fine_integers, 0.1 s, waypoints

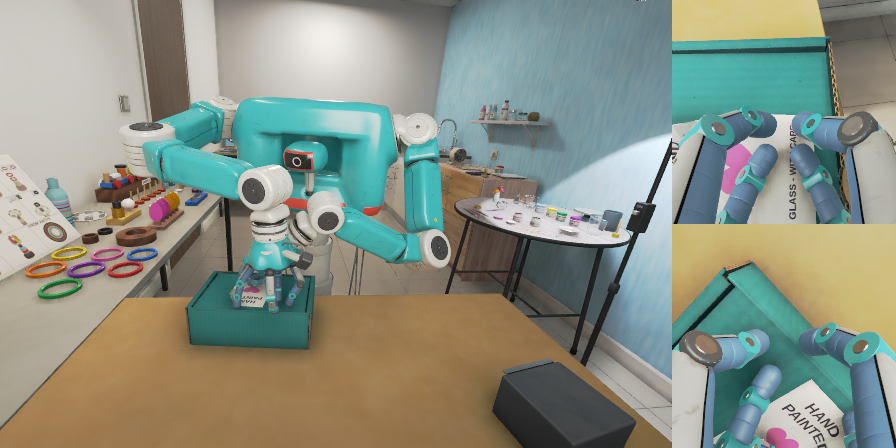R 445 22 100, 1 8 -100, 19 -98 -8, 80, tips 0 -22 124, 22 0 123, 0 72 123, -12 0 123. L 364 -63 100, 11 -71 -69, -65 -58 49, 18, tips 0 16 123, 16 0 123, 0 -15 123, -16 0 124. Base. Camera 919 182 425, -94 -11 -32, -14 99 6
44518,2248,9991,-30447,-2969,-212,8012,0,-2187,12352,2203,0,12318,0,7164,12262,-1166,0,12311,36404,-6344,9983,22584,-7751,4724,1825,0,1620,12318,1570,0,12318,0,-1545,12337,-1556,0,12363,0,0,0

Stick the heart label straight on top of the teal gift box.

45352,2557,10169,-30275,-3636,-527,7822,0,-2218,12346,2211,0,12325,0,6964,12462,-1142,0,12304,36182,-6235,8296,22763,-7647,4333,4625,0,1636,12302,1582,0,12330,0,-4346,12845,-2456,0,12563,6,9,-14
